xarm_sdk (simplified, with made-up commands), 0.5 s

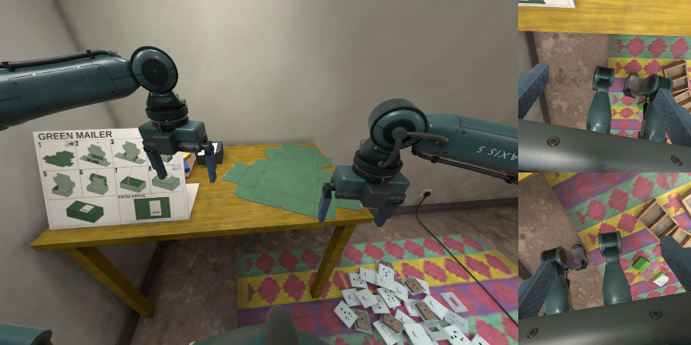R 383 -163 945, 0 0 -100, 0 -100 0, 110. L 419 205 1007, 0 0 -100, 0 -100 0, 110. Base. Camera 117 9 1242, 81 8 -58, 10 -100 0
right.set_servo_cartesian([383.3, -163.4, 944.7, -179.9, 0.0, 0.0])
right.set_gripper_position(850)
left.set_servo_cartesian([419.2, 205.2, 1007.3, 180.0, 0.0, 0.0])
left.set_gripper_position(850)
base.move(0.0, 0.0, 0.0)

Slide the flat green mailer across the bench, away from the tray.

right.set_servo_cartesian([383.1, -163.5, 944.9, -179.9, 0.0, 0.0])
left.set_servo_cartesian([418.9, 205.0, 1007.5, 180.0, 0.0, 0.0])
base.move(17.7, -8.0, 1.3)
